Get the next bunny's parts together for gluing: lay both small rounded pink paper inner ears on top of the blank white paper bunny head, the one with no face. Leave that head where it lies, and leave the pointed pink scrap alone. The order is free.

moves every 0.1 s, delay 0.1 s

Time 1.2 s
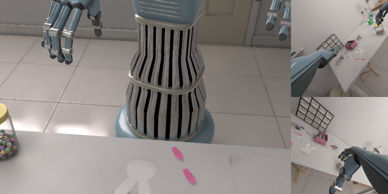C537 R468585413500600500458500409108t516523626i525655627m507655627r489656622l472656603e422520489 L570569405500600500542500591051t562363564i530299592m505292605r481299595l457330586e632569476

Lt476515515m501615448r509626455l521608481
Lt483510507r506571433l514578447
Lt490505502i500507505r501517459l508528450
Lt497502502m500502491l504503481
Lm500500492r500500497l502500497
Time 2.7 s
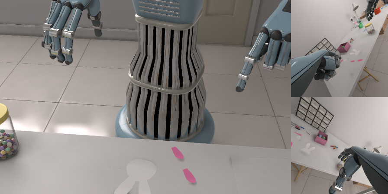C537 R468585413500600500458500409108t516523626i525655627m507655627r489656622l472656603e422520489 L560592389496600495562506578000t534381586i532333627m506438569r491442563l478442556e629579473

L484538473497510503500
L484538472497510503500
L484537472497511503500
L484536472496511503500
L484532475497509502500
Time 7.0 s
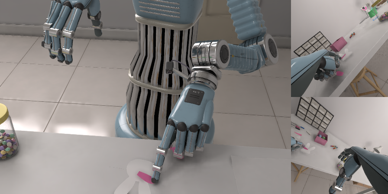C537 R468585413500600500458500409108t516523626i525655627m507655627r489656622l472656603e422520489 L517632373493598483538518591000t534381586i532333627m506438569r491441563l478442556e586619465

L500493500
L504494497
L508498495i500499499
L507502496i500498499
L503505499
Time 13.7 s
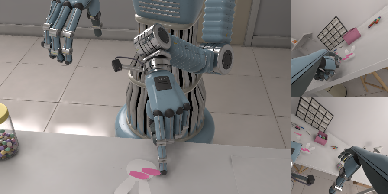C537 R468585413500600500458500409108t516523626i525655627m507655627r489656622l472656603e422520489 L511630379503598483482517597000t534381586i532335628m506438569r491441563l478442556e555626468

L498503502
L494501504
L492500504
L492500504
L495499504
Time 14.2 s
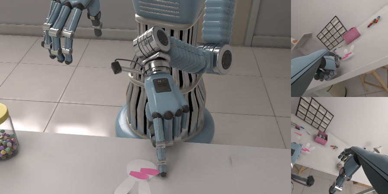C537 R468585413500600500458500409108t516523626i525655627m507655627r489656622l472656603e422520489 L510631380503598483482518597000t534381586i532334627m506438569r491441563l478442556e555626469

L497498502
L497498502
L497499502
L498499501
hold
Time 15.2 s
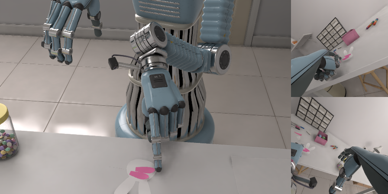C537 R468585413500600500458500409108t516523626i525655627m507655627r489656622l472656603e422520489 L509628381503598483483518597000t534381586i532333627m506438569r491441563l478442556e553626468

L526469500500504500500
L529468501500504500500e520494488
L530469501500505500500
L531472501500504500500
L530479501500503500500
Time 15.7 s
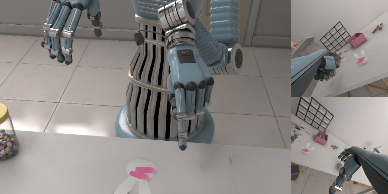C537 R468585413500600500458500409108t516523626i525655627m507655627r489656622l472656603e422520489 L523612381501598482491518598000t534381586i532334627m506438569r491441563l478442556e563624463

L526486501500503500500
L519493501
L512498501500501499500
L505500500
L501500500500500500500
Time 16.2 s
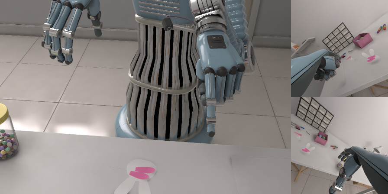C537 R468585413500600500458500409108t516523626i525655627m507655627r489656622l472656603e422520489 L535606381501598482496518598000t534381586i532334627m506438569r491441563l478442556e571622462

hold
hold
hold
hold
hold
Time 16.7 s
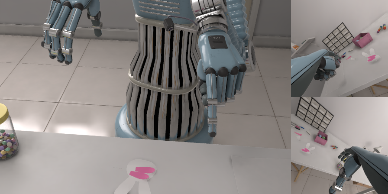C537 R468585413500600500458500409108t516523626i525655627m507655627r489656622l472656603e422520489 L535606381501598482496518598000t534381586i532334627m506438569r491441563l478442556e571622462

hold
hold
hold
hold
hold
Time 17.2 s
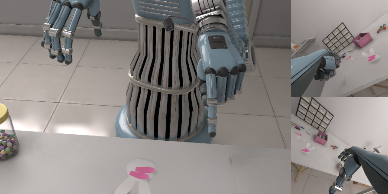C537 R468585413500600500458500409108t516523626i525655627m507655627r489656622l472656603e422520489 L535606381501598482496518598000t534381586i532334627m506438569r491441563l478442556e571622462

done
